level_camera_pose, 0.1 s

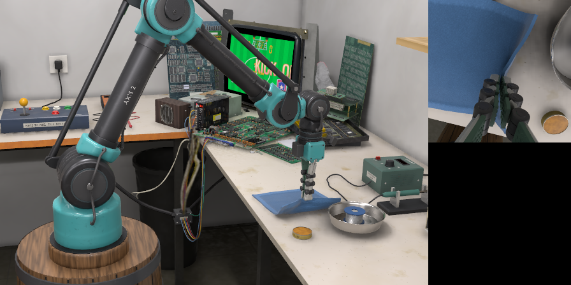R 268 658 1583, 0 100 0, 33 0 -94, 2. Camera 715, 0 31 95, 100 -1 0
R567664646500600500533500406002

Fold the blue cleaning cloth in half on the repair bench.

R563664657500600501533500406000
